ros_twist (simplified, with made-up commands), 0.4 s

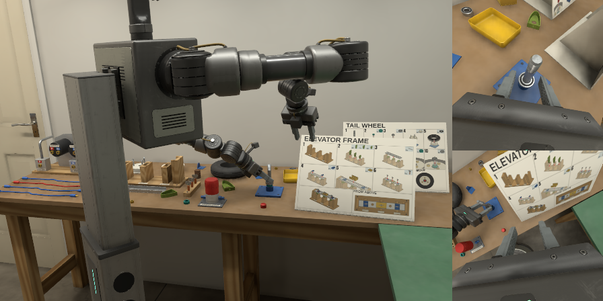R 556 -130 1113, 45 21 -87, 42 -91 0, 45. L 617 156 867, 72 -23 -66, -31 -95 0, 47. Base. Camera -381 -1099 1444, 51 81 -27, 84 -55 -5

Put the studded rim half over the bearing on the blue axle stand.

right_twist: {linear: {x: 0.000, y: 0.000, z: 0.000}, angular: {x: 0.00, y: 0.00, z: 0.00}}
right_gripper: {position: 0.045}
left_twist: {linear: {x: -0.069, y: 0.090, z: 0.084}, angular: {x: 0.00, y: 0.02, z: 0.13}}
left_gripper: {position: 0.047}
cmd_vel: {linear: {x: 0.000, y: 0.000}, angular: {z: 0.000}}
